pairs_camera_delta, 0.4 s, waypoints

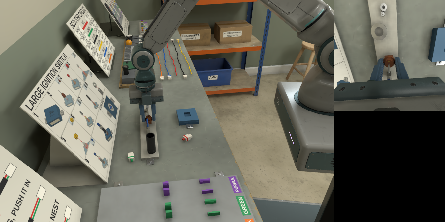R -64 22 945, 4 84 54, 99 -9 6, 26. Base. Camera 567, -4 -84 -54

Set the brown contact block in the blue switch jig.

position x=+77 y=-30 z=+6 rotation rx=+0.0 ry=+0.0 rz=+0.0 grip=-26
